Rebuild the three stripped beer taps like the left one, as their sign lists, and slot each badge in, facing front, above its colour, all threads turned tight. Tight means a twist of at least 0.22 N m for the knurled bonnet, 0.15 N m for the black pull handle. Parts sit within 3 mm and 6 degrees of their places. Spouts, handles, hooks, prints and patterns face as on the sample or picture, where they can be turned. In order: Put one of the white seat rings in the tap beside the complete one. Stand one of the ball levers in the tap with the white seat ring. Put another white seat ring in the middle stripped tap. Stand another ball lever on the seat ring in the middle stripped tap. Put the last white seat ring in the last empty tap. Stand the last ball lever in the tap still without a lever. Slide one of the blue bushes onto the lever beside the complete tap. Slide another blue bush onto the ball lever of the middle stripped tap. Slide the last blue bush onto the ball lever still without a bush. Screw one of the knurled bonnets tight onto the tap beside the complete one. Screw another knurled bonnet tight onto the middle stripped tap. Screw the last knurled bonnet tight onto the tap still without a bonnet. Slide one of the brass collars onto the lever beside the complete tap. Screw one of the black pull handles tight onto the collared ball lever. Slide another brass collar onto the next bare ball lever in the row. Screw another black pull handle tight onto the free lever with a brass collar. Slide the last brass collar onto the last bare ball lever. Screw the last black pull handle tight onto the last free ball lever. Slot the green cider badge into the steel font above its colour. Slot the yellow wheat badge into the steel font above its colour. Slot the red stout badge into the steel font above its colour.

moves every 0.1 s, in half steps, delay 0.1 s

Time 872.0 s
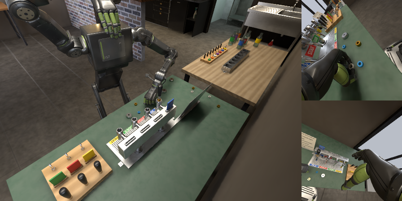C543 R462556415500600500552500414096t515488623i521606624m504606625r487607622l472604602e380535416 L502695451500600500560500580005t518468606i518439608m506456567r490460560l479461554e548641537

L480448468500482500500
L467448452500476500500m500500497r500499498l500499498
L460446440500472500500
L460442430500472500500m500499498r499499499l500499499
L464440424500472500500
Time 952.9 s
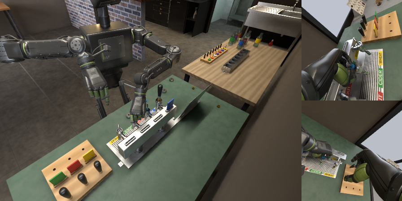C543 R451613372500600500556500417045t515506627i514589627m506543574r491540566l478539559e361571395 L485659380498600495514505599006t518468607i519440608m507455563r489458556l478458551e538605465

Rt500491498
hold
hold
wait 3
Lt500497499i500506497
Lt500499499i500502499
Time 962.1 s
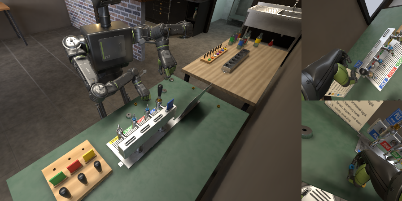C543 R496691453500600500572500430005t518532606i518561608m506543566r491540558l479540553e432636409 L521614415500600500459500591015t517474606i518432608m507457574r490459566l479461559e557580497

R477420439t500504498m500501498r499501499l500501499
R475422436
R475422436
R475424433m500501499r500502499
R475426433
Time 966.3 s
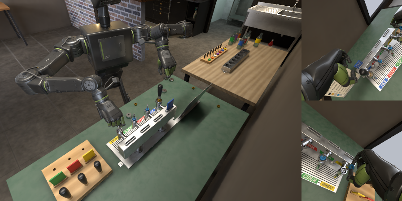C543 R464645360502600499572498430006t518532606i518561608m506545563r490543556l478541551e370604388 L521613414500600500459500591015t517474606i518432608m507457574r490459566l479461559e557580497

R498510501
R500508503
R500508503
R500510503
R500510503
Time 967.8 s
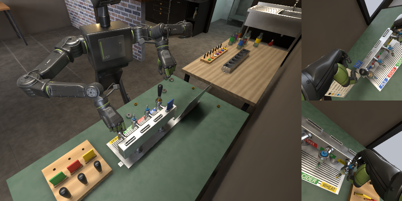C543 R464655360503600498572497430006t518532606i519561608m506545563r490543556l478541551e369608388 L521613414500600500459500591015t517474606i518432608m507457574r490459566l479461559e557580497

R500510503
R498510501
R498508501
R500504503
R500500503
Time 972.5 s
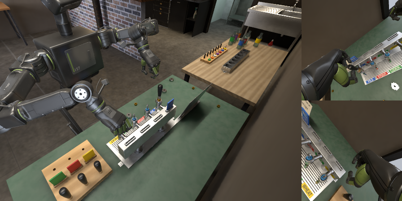C543 R471633342503600500593497464015t517526606i517568608m506543574r490541566l478539559e374600333 L502613415500600500426500567015t517474606i518432608m507457574r490459566l479461559e505580505

B501468530
B500477522
B500487512
hold
hold
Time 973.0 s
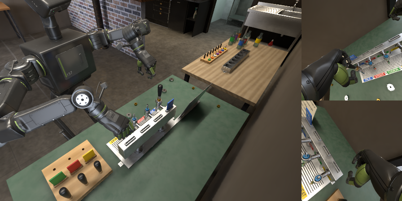C543 R474633339503600500596497473015t517526606i517568608m506543574r490541566l478539559e379599319 L498613414500600500420500561015t517474606i518432608m507457574r490459566l479461559e491580504

hold
hold
hold
hold
hold
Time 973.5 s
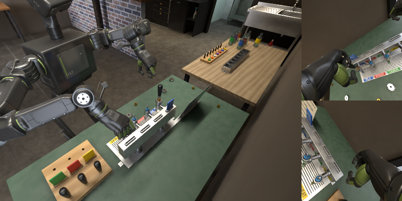C543 R474633340503600500596497472015t517526606i517568608m506543574r490541566l478539559e379600319 L498613414500600500421500561015t517474606i518432608m507457574r490459566l479461559e491580504

hold
hold
Lt500500501i499499501
Lt500504507i499493509m499499509
Lt501517516i501480517m498491530
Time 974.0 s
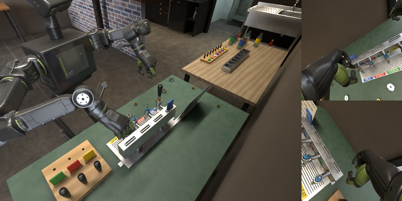C543 R474633339503600500596497472015t517526606i517568608m506543574r490541566l478539559e379600319 L498613414500600500420500561015t517474607i517431609m507457574r490459566l479461559e491580504

Lt500529516i503470514m499463546
Lt500530509i507472505m500441538
Lt499521501m502455520
Lt498510498m501475502
Lm501489500
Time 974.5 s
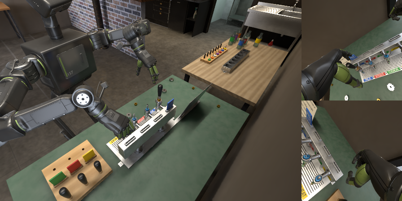C543 R474633339503600500596497472015t517526606i517568608m506543574r490541566l478539559e379600319 L498613414500600500420500561096t517510624i523395624m506402626r490459566l479461559e491580504

hold
Lt499501500m500496500
hold
hold
hold
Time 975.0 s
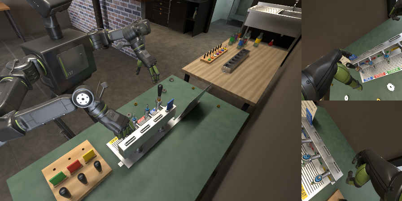C543 R474633339503600500596497472015t517526606i517568608m506543574r490541566l478539559e379600319 L498613414500600500420500561096t515513623i523394624m506394625r490459566l479461559e491580504

R486488495500504500500 L502508519500496500500t500488501i500516501m500512500
R471478489500508500500 L510518538500490500500
R455466482500512500500 L515530562500484500500t500487501i500512500m500512500
R444458478500514503500 L519538576500480500500t500487500i500511500m500512500
R438452473501518504500 L522544587500478500500t500487500i500505500m500512500
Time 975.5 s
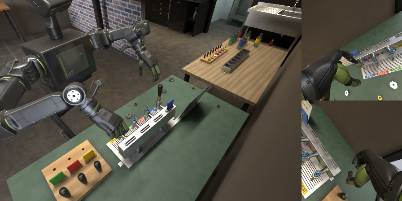C543 R467628336503600500594497466015t517526606i517568608m506543574r490541566l478539559e374598318 L501619424500600500415500553075t515499624i523411625m506407625r490459566l479461559e490582511

R437450471500518503500 L525548590500476500500t500496500i500505500m500505500
R441456473500516503500 L528548590500476500500t500496500i500503500m500505500e468522576
R446460476501514502500 L528548590502476499500t500497500m500502500
R456466479501514502500 L528548590502476499500t500497500m500503500
R465474484500510503500 L529548589500474500500t500497500i500502500m500502500
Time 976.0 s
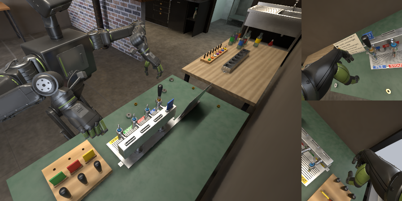C543 R451616329501600500587499452015t517526606i517568608m506543574r490541566l478539559e362593317 L508632448500600500406500533055t515488624i523419625m506418625r490459566l479461559e482590531

R477480490500506503500 L532548589500474500500t499500500i501500500m500501500
R485486494 L536550588500476500500t500501500
R490494497500502500500 L539548586502476499500t500501500i500499500
L541548585502476499500
L541548582500474500500
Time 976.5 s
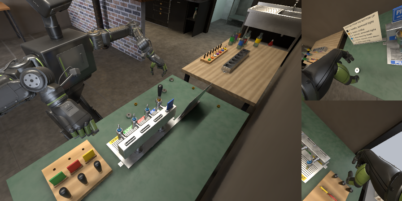C543 R447613327500600500585500447015t517526606i517568608m506543574r490541566l478539559e358592317 L519647474500600500400500508054t515488624i524419625m506419625r490459566l479461559e468597549

L544548582500474500500
L547548580500476500500
L549548579500476500500
L552548576500476497500
L554546572500476497500
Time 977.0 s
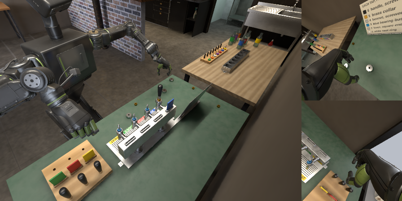C543 R447613327500600500585500448015t517526606i517568608m506543574r490541566l478539559e358592317 L531660494499600500401499487054t515488624i524419625m506419625r490459566l479461559e464598553

L554546572500476500500
L554544569500476500500
L549540563502478499500
L543536555500480497500e519504485
R497498500 L537530547499484498500e519498485
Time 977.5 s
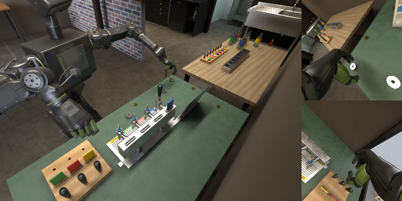C543 R447613327500600500585500448015t517526606i517568608m506543574r490541566l478539559e358592317 L548674515499600500407499464054t515488624i524419625m506419625r490459566l479461559e467600550

L532524541500486500500e519502482
L524520534502488499500e516506485
L518516526502490499500e513506487
L514510517e510508490
L509504511499496498500
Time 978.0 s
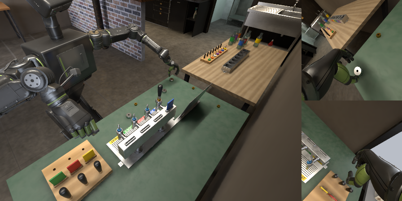C543 R447613327500600500585500448015t517526606i517568608m506543574r490541566l478539559e358592317 L554680523499600500411500455054t515488624i524419625m506419625r490459566l479461559e470601547

L501500504
hold
L497496500
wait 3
R497498500
hold
R495498497
hold
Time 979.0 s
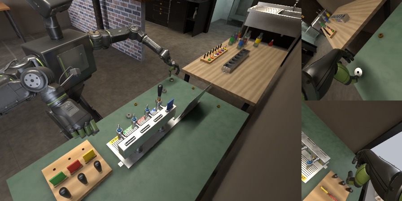C543 R447613327500600500585500448015t517526606i517568608m506543574r490541566l478539559e358592317 L555680524500600500411500454054t515488624i524419625m506419625r490459566l479461559e471602547

hold
hold
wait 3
L493512501
L487528503
L486536501
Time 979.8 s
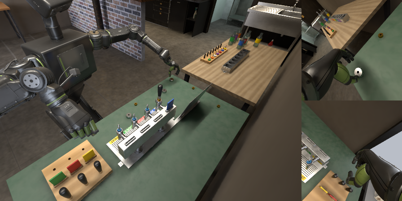C543 R446613326500600500585500448015t517526606i517568608m506543574r490541566l478539559e358592317 L555681524500600499411500454054t515488624i524419625m506419625r490459566l479461559e471602547

L487536500
L491534502
L496530501t500495500i500505500m500505500
L497522500
L497512500t500495500i500505500m500505500
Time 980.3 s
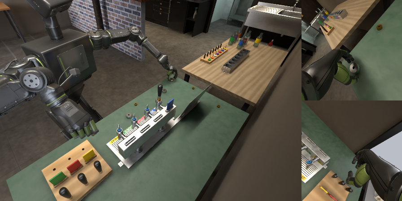C543 R447613326500600500585500448015t517526606i517568608m506543574r490541566l478539559e358592317 L553691525500600499411500454052t515487624i524420625m506420625r490459566l479461559e472605545

R497498500 L497504500t500496500i500505500m500505500
Lt500496500i500505500m500505500
Lt500496500i500505500m500505500
Lt500496500i500505500m500505500
Lt500498499i500502499m500502499
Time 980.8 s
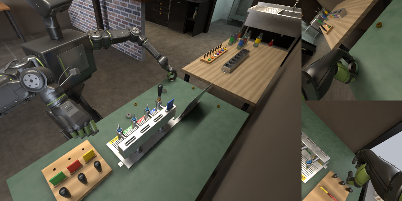C543 R447613326500600500585500448015t517526606i517568608m506543574r490541566l478539559e358592317 L552694525500600499411500454037t515480625i524428626m506428626r490459566l479461559e472606544

Lt501491498i500504499m500504498r500500499l500500499
Lt501484497i499506499m500506498r500500497l500500497
Lt501482497i499507499m500507498l501500497
Lt501482496i499509498m500508497r500500497
Li499510498m500510497r500500497l501499498
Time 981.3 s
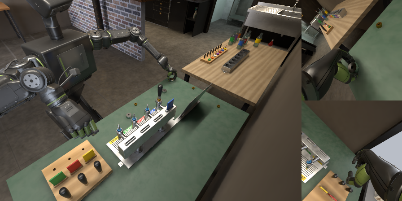C543 R447613326500600500585500448015t517526606i517568608m506543574r490541566l478539559e358592317 L553694525500600499411500454034t515478624i524429626m506429625r490459563l479461557e472606544

Ll500500498
Lr500500497l500500498
L500496500l500500498
Lm500509497r500499497l500499498
hold
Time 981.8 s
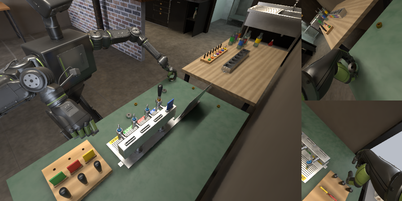C543 R447613326500600500585500448015t517526606i517568608m506543574r490541566l478539559e358592317 L553694525500600500411500454034t515479624i524429625m506430625r490460559l479460553e472606544

Lr500499498l500499498
hold
hold
L496478495r500499499l500499499
L490458487500498500500
L478448466500496500500
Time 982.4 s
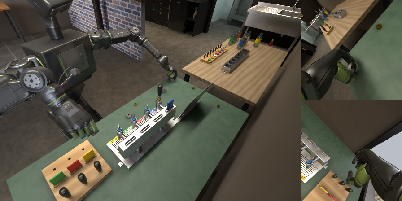C543 R447613327500600500585500448015t517526606i517568608m506543574r490541566l478539559e358592317 L552690523500600499412500453034t515479624i524429625m506430625r490458556l478458551e471604546

L467446442500494500500
L460448422500490500500
L455452413501486502500
L452454410501486502500e523492477
L452458410500486500500e530494467
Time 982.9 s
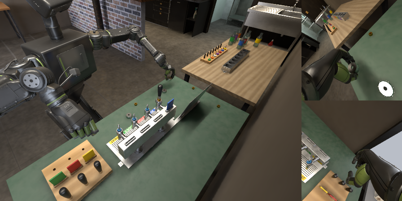C543 R447613326500600500585500448015t517526606i517568608m506543574r490541566l478539559e358592317 L543678506500600500416500446034t515479624i524429625m506430625r490458556l478458551e472603545

L451460409500486500500e532498463
L450462407500488503500e537496453
L451460409500490503500
L451460409500488500500t503482496r500499500
L450460407500488500500
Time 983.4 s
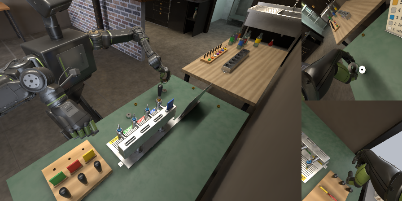C543 R447613326500600500585500448015t517526606i517568608m506543574r490541566l478539559e358592317 L529666478501600500424500435034t515479624i524429625m506430625r490457556l478458551e482601532

L451460409500490503500
L451460409500490503500e537492418
L451460409500488500500e535478412
Re503502500 L450460407500488500500e530462405
L451460411498490501500e521446400
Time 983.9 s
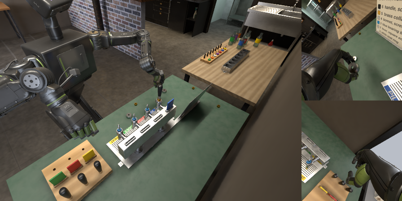C543 R447613326500600500585500448015t517526606i517568608m506543574r490541566l478539559e358592317 L516656453500600500432500427034t516479624i524429625m506430625r490457556l478458551e492597509

L451460411498490501500e512436399
L451460411501488502500e503434394
L451460409501488502500e492432389
L451462409498488501500e480432394
L452460410498488501500e467432393
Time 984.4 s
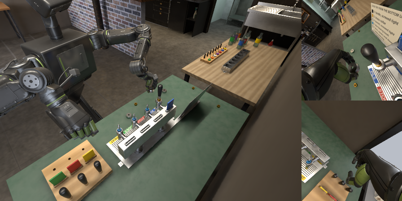C543 R446613326500600500585500448015t517526606i517568608m506543574r490541566l478539559e358592317 L505646430500600501439500420034t516479624i524429625m506430625r490457556l478458551e492582486

L456460415498488501500t500482496m500508498e457436396
L463464420498488501500e456454405
L470468427500488500500e461482418
L479472435500490500500e466496430
L491478443498494501500e463492437
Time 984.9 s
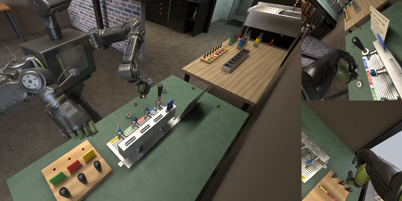C543 R446613326500600500585500448015t517526606i517568608m506543574r490541566l478539559e357592317 L495637407500600501449501414034t515478624i524429625m506429625r490457556l478458551e482568459

L511486459498496501500e472498451
L528496471498496501500
L530510484500494500500
L527520492499494498500t503483496e506542485
L516522498499496498500
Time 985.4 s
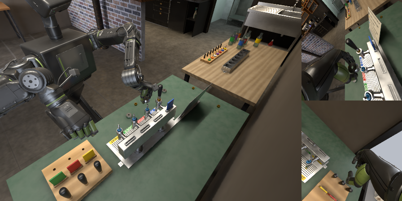C543 R446613326500600500585500448015t517526606i517568608m506543574r490541566l478539559e358592317 L500636397500600501454500411034t515478624i524429625m506429625r490457556l478458551e476570448

L507518502
hold
hold
hold
L498498504
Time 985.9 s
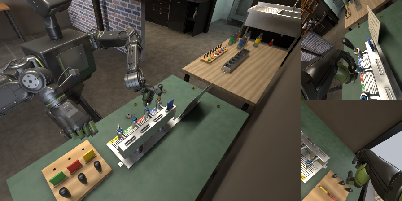C543 R446613326500600500585500448015t517526606i517568608m506543574r490541566l478539559e358592317 L501640397500600500455500411034t516479624i524429625m506430625r490457556l478458551e477575447

hold
hold
hold
hold
L499498506
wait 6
L499500506
L498504507
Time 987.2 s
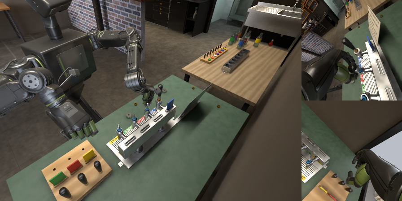C543 R446613326500600500585500448015t517526606i517568608m506543574r490541566l478539559e358592317 L502640397500600500455500411034t516479624i524429625m506430625r490457556l478458551e477575447

L499508508499500498500
L499508508
L498508507
L498510504
L498510504
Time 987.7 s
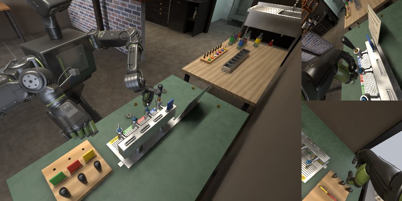C543 R446613326500600500585500448015t517526606i517568608m506543574r490541566l478539559e358592317 L501642398501600500455500411034t516479624i524429625m506430625r490457556l478458551e478576448

L498508504
L500508503
L500508503
L500508503
L498510504
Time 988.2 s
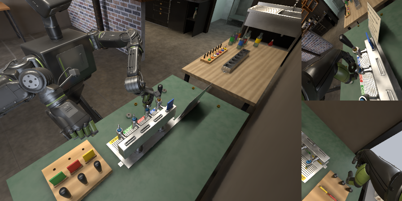C543 R446613326500600500585500448015t517526606i517568608m506543574r490541566l478539559e358592317 L501646399501600500455500411034t516479624i524429625m506430625r490457556l478458551e479578448

L497510502
L500508503t501483496
L500508503
L500508503
L498508504
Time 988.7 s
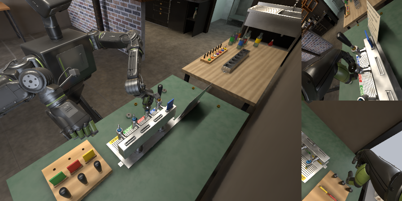C543 R446613326500600500585500448015t517526606i517568608m506543574r490541566l478539559e358592317 L501649398501600500455500411034t516479624i524429625m506430625r490457556l478458551e479580448

L498508504
L500510503
L500510503
L498510504
L498508504
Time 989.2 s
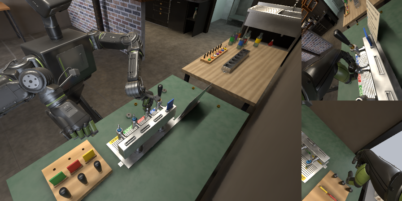C543 R446613326500600500585500448015t517526606i517568608m506543574r490541566l478539559e358592317 L501652398501600500455500411034t516479624i524429625m506430625r490457556l478458551e479581447

L500508503
L500508503
L500508503
L500506503
L500498503
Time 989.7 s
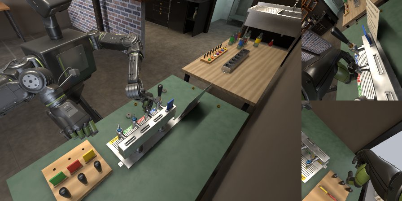C543 R446613326500600500585500448015t517526606i517568608m506543574r490541566l478539559e358592317 L501655399501600500455500411034t515479624i524430625m506430625r490457556l478458551e479583447

L500496503500500500500
L500498503
hold
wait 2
L498498501
L500498500500508503500
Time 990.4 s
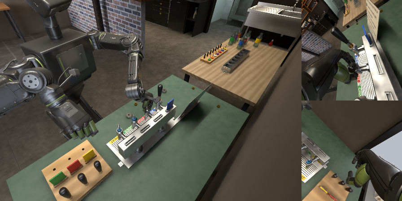C543 R446613326500600500585500448015t517526606i517568608m506543574r490541566l478539559e358592317 L501654399501600500455500411034t515479624i524429625m506430625r490457556l478458551e479583447

L500498500500546503500
L500498500499588498500
L500496500499608498500e523460558
L503496500499612498500e531478575
L503496500499610498500
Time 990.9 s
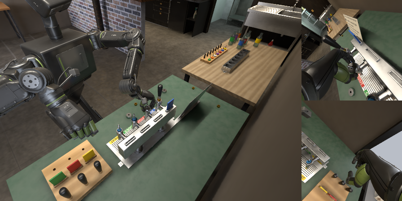C543 R446613326500600500585500448015t517526606i517568608m506543574r490541566l478539559e358592317 L501655399500600501410500456034t515479624i524430625m506429626r490457556l478458551e485577460

L503496500497610500500
L503496500499610498500e524492596
L503494500499610498500
L503494500499602498500e512502580
L503496500499592498500
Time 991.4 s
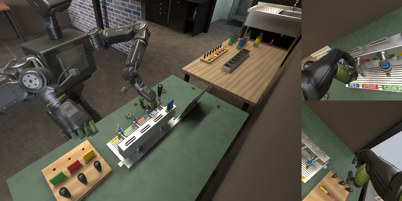C543 R446613326500600500585500448015t517526606i517568608m506543574r490541566l478539559e358592317 L501655398500600501412499547034t515480624i524431625m506431625r490457556l478458551e490576480

L501496502500582500500t500490499i499504499m500503499e500492538
L501496502498568501500t499500500i499500500m500499500
L501496502498558501500t499502500i500498500m500498500e500498513
L501496502500554500500t499504500i500496500m500496500
Lt499506500i500492500m500492500r500501502l500501501
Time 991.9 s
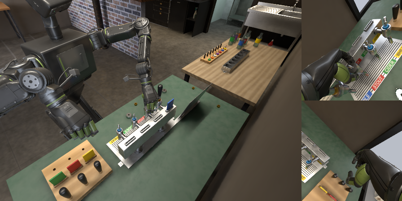C543 R446613326500600500585500448015t517526606i517568608m506543574r490541566l478539559e357592317 L501655398500600501465499594038t516482625i523429626m506429625r490457556l478458551e491575490

L500500503498486501500r500500504l501503503e502512503
L498498504500456500500t500501500i500496500r500501504l501501504e504516502
L498498504500446500500t500498500l500500505e506526498
L498498501499432498500r500503504l500501505e509542485
L500500503500408500500r500502504
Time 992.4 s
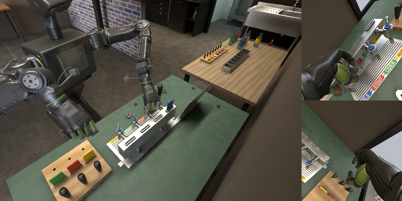C543 R446613326500600500585500448015t517526606i517568608m506543574r490541566l478539559e357592317 L501655398500600501453499588049t515486625i523421626m506422626r490458560l478460555e492579491

L500496500498394501500r500501505l501501503
L497498500498388501500r500500502
L496500501500388500500r500500502
L495500504503388500500e478510398
L495500504501390502500t500495500i500505500m500505500
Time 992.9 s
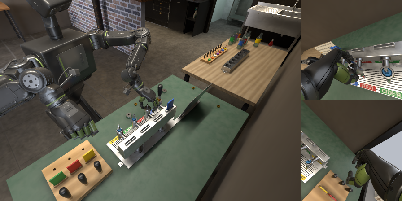C543 R446613326500600500585500448015t517526606i517568608m506543574r490541566l478539559e358592317 L502655398500600499400500502048t515485625i524421626m506421626r490460566l479461560e490585469

L495500504501388502500
L495500504502390503500t500495500i500505500m500505500e467528416
L495500504502390503500t500495500i500505500m500505500e462516423
L497498502501440502500t500500499i500506500m500505500
L500498503499530498500t500501500i500506500m500501500
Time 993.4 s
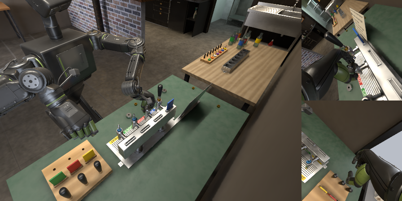C543 R446613326500600500585500448015t517526606i517568608m506543574r490541566l478539559e358592317 L501655398500600500440500420037t515480625i524428626m506427626r490460566l479461560e483590452

L500496503499590498500t501494499i500503499m500504499r500500499
L500496503499610498500t501486498i499505499m500506498r500500497l500500498
L501496502499612498500t501480496i499508498m500508497l501500497e526470576
L501496502499610498500r500500497
L503496500499610498500i499509497m500509497r500500497l501499497
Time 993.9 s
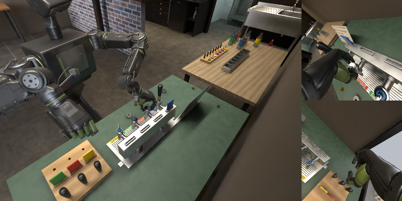C543 R446613326500600500585500448015t517526606i517568608m506543574r490541566l478539559e358592317 L501655398500600500403500476034t515479625i524430626m506429625r490460564l479461558e488585465

L504496502499612498500i499509498r500500497e517492593
L504494502499606498500t501481495i499508498r500500497l500500498
L504494502499598498500r500500497l500500498
L504496502499592498500t500486497i499505499m500505498r500500498e502496557
L504496502497578500500t500496500i500502500m500502500r500500501l500500501e497484535
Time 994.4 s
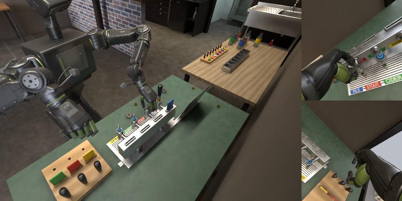C543 R446613326500600500585500448015t517526606i517568608m506543574r490541566l478539559e357592317 L501655398499600501428499569034t516479624i524431625m506430625r491460560l479460554e493584488

L504494502497566500500t500501500i500499500m500499500
L504494502500560500500t499503500i500497500m500496500
L504496502498536501500t499505500i500494500m500494500r500500501
L502498503497490500500t498506500i500492500m500493500r500500502l500500502e501506502
L498498504500454500500t499503500i500495500l500500503
